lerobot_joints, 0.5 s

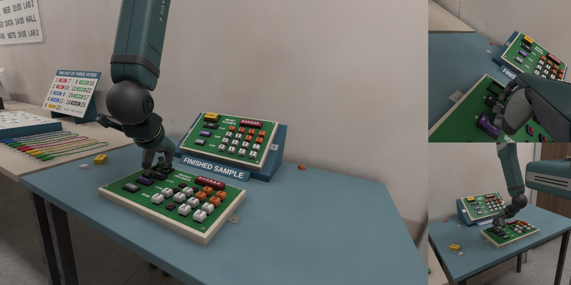R joints -17 76 124 -59 17, 413 130 24, -1 18 -98, 100 5 0, 5, tips 18 32 107, 18 59 108, 7 44 63. Torso joints 842. Base. Camera 63 -249 272, 82 50 -29, 53 -85 5
{"j1.pos": -16.5, "j2.pos": 76.0, "j3.pos": 124.1, "j4.pos": -58.5, "j5.pos": 16.9, "grip.pos": 5, "thumb_x.pos": 18.0, "thumb_y.pos": 32.1, "thumb_z.pos": 107.1, "index_x.pos": 18.2, "index_y.pos": 59.1, "index_z.pos": 108.4, "middle_x.pos": 6.5, "middle_y.pos": 44.2, "middle_z.pos": 63.4, "t1.pos": 842.2, "forward.pos": 0.0, "left.pos": 0.0, "turn_left.pos": 0.0}

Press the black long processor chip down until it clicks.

{"j1.pos": -16.9, "j2.pos": 71.6, "j3.pos": 127.1, "j4.pos": -53.6, "j5.pos": 17.0, "grip.pos": 15, "thumb_x.pos": 17.6, "thumb_y.pos": 26.9, "thumb_z.pos": 106.6, "index_x.pos": 17.1, "index_y.pos": 67.3, "index_z.pos": 107.4, "middle_x.pos": 6.5, "middle_y.pos": 44.0, "middle_z.pos": 71.1, "t1.pos": 842.2, "forward.pos": 0.0, "left.pos": 0.0, "turn_left.pos": 0.0}
